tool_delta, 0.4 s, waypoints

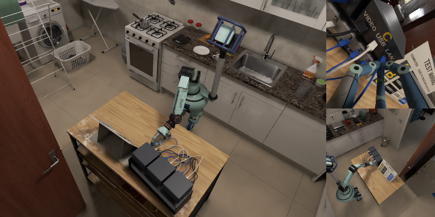R 14 1417 995, -63 44 -64, -77 -43 47, 2, tips 0 -10 146, 5 3 144, -9 6 146. Base. Camera 1574, 4 72 69, 100 -6 0

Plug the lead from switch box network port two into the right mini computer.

R505505512499501500498t500505498i498499499m506496497 B500499500
